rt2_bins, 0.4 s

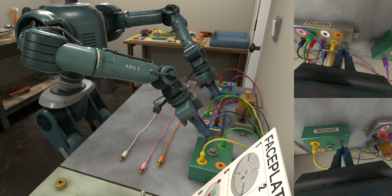R 611 -213 98, 60 14 -79, -22 98 1, 12. L 627 88 74, 60 -12 -79, 20 98 0, 11. Base. Camera 657 -809 484, -33 84 -44, 93 36 0

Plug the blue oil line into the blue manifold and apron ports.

0 128 128 113 127 131 128 254 127 128 116 129 129 128 254 128 128 128
